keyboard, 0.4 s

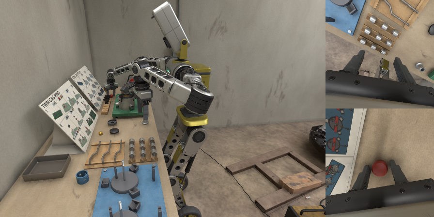R -456 554 1565, -13 98 16, 78 0 63, 47. L -90 366 783, 0 100 0, -42 0 91, 71. Base. Camera 571, 0 40 92, 100 -1 0

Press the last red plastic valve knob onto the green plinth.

R> r3 x22
